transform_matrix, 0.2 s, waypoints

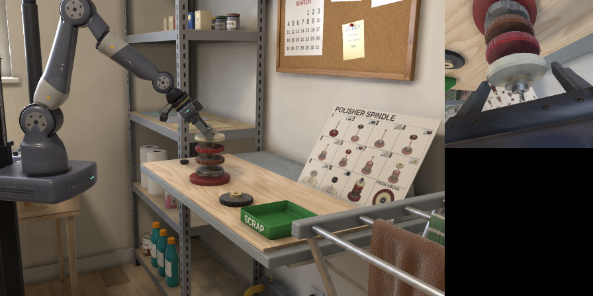R 576 157 1016, 63 18 -76, -29 96 0, 110. Base. Camera 950 -1282 1277, -22 95 -21, 97 22 0
matrix: -0.726 -0.287 0.625 0.576 -0.219 0.958 0.184 0.157 -0.652 -0.003 -0.758 1.016; gripper: 0.110
base: 0.000 0.000 0.000

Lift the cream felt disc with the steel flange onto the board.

matrix: -0.722 -0.295 0.626 0.578 -0.225 0.956 0.191 0.157 -0.655 -0.003 -0.756 1.013
